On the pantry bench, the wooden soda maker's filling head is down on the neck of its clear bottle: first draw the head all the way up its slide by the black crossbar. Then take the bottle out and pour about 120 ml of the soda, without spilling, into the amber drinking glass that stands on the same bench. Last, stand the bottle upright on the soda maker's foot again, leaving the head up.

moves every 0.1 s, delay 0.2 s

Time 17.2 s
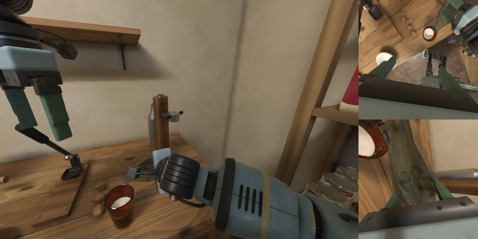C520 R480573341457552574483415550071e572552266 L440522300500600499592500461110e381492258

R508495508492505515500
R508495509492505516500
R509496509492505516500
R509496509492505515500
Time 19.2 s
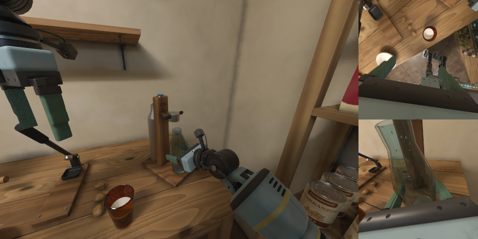C520 R496573362434529569571496570071e572577261 L440522300500600499592500461110e381492258

R486510512
R495511504
R500508500
R500502500
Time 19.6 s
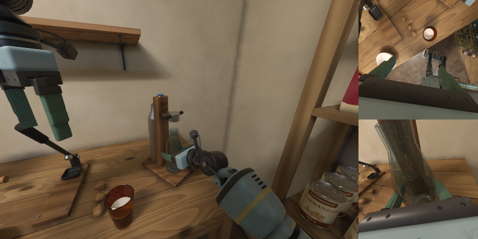C520 R491577368433528569572500569071e564576263 L440522300500600499592500461110e381492258

hold
hold
R500500500500500500540
hold
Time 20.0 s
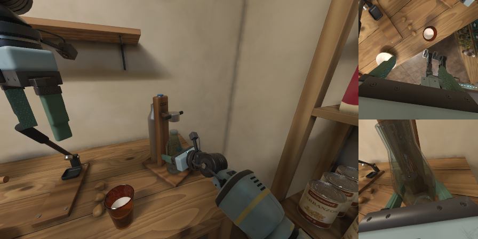C520 R491578368433528569572500570071e564577263 L440522300500600499592500461110e381492258

hold
hold
hold
hold
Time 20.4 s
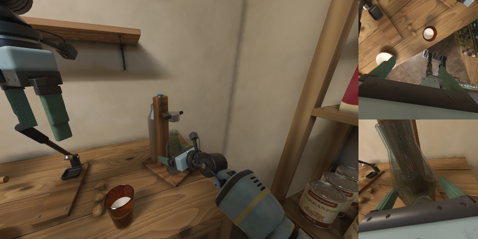C520 R491578368433528569572500570110e564577263 L440522300500600499592500461110e381492258

R502500499
R508496492497500497500
R516490484494500494500
R521482479492501492500
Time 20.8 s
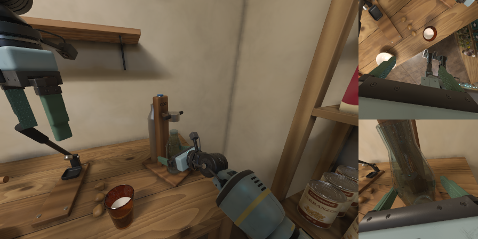C520 R492577366434530568572500570110e566576263 L440522300500600499592500461110e381492258

R521479477489502490500
R517475479488503489500
R514472482487503489500
R512471483486503489500
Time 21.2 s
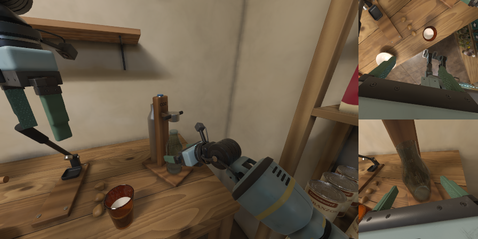C520 R501568357441548565574500567110e576567263 L440522300500600499592500461110e381492258

R511471484487503489500
R509475486489503490500
R508481489492503493500
R504489494495501496500
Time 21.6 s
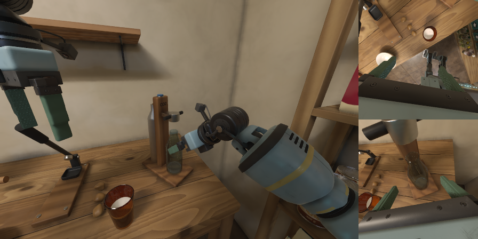C520 R506557350453568556577500564110e576551265 L440522300500600499592500461110e381492258

hold
hold
hold
R500500500
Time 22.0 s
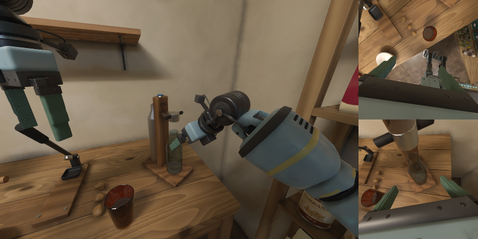C520 R507554349456572554578500563110e575547266 L440522300500600499592500461110e381492258

hold
hold
hold
hold
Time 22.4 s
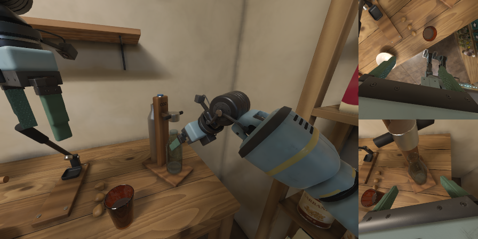C520 R507554349456572554577500563110e575547266 L440522300500600499592500461110e381492258

hold
hold
hold
hold
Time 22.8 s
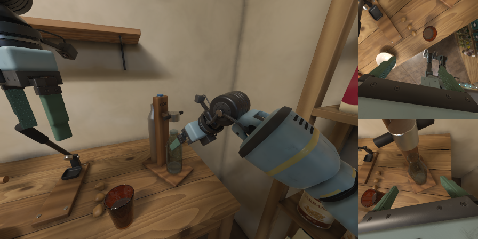C520 R507554349456572554577500563110e575547266 L440522300500600499592500461110e381492258

hold
hold
hold
hold
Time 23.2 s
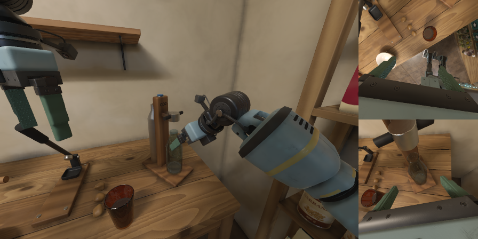C520 R507554349456572554577500563110e575547266 L440522300500600499592500461110e381492258

done
